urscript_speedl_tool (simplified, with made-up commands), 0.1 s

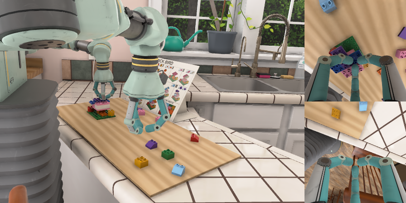R -12 248 579, 0 100 0, 48 0 -88, 12, tips 0 -14 133, 12 7 133, -12 7 133. L -217 360 1226, 4 100 3, 82 -5 57, 13, tips 0 14 133, 12 -7 133, -12 -7 133. Base. Camera 442, 1 28 96, 100 -5 0

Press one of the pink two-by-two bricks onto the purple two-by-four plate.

right: speedl(in_tool([0.000, 0.000, 0.000, 0.00, 0.00, 0.00]), a=5)
right: rq_move(233)
right: set_thumb([0.000, 0.000, 0.000])
right: set_index([0.000, 0.000, 0.000])
right: set_middle([0.000, 0.000, 0.000])
left: speedl(in_tool([0.001, 0.003, -0.057, 0.00, 0.00, 0.00]), a=5)
left: rq_move(233)
left: set_thumb([0.000, 0.000, 0.000])
left: set_index([0.000, 0.000, 0.000])
left: set_middle([0.000, 0.000, 0.000])
set_base([0.000, 0.000, 0.00])
